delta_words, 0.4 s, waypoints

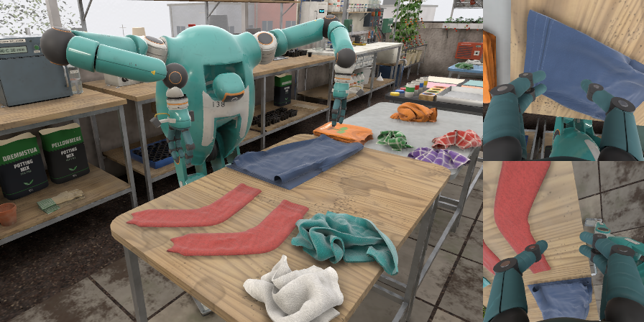R -180 393 955, 3 100 -6, -59 6 80, 49, tips 0 -34 146, 12 33 147, -12 33 147. L 365 389 1296, -7 99 -8, -45 -11 -89, 54, tips 0 36 146, 12 -35 147, -12 -35 147. Base. Camera 1317, 0 39 92, 100 1 0

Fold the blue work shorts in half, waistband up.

R right 0 open 1t500500500i500500500m500500500 L right 36 down 53 away 58 tipnear 3 cw 14 tipleft 1 open 1i500500500m500500500 B500500500
